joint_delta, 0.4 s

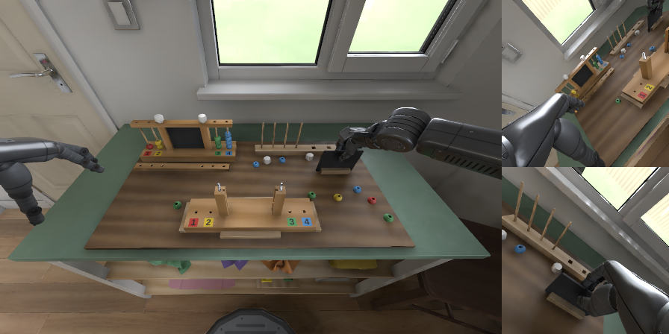R joints 115 60 -111 103 61 -52 56, 593 -298 91, 10 0 -99, 99 0 10, 1, tips 15 37 125, 24 52 126, 6 53 125, -10 40 66, -21 39 60. L joints 110 94 -67 133 97 -82 27, 355 333 223, 0 0 -100, -97 26 0, 96, tips 15 12 123, 21 -106 124, 4 -106 125, -13 -107 122, -28 -104 102. Torso joints 186. Base. Head 0 37. Camera 158 0 489, 69 0 -72, 0 -100 0

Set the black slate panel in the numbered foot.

R537498491502530486487499t502520492i497489496m500491496r500500496l501500496 L502499502499502497500500 T499 B500500500
